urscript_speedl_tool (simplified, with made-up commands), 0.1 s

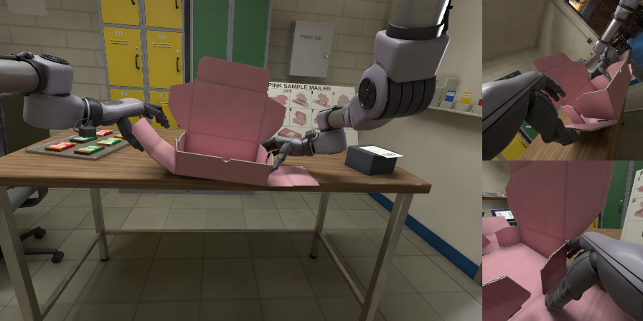R 89 267 770, -72 67 -16, -45 -28 85, 87, tips 16 -2 124, 25 101 125, 5 100 125, -16 100 121, -39 97 106. L -220 168 637, 40 75 53, -56 66 -50, 70, tips 14 -4 124, 24 -88 125, 5 -88 125, -15 -89 121, -36 -85 110. Base. Camera 1097, 2 33 94, 100 -6 0

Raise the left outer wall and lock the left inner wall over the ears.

right: speedl(in_tool([-0.003, 0.001, 0.004, 0.00, 0.00, 0.00]), a=5)
right: rq_move(0)
right: set_thumb([0.000, 0.000, 0.000])
right: set_index([0.000, 0.000, 0.000])
right: set_middle([0.000, 0.000, 0.000])
right: set_ring([0.000, 0.000, 0.000])
right: set_little([0.000, 0.000, 0.000])
left: speedl(in_tool([0.065, -0.106, 0.001, -0.07, 0.19, 0.09]), a=5)
left: rq_move(79)
left: set_thumb([0.005, -0.014, 0.007])
left: set_index([0.000, 0.000, 0.000])
left: set_middle([0.000, 0.000, 0.000])
left: set_ring([0.000, 0.000, 0.000])
left: set_little([0.000, 0.000, 0.000])
set_base([0.000, 0.000, 0.00])
